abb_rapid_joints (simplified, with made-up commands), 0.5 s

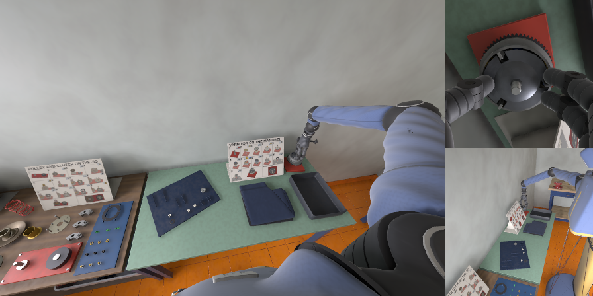R joints 83 64 -115 61 -61 13 -56, 724 -809 910, 0 3 -100, -84 54 2, 58, tips 0 -41 176, 15 39 178, -15 39 178. Torso joints 914. Base. Camera 136 -35 1734, 69 -21 -69, -29 -96 -1
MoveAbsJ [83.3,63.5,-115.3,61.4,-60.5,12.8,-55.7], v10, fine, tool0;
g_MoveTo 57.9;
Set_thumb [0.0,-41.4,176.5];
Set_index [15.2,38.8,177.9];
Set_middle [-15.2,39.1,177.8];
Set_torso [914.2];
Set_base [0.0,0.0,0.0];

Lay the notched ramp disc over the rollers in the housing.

MoveAbsJ [83.3,63.4,-115.3,61.1,-60.6,13.0,-55.9], v10, fine, tool0;
g_MoveTo 73.9;
Set_thumb [0.0,-49.0,176.4];
Set_index [15.2,46.3,177.8];
Set_middle [-15.2,46.6,177.7];
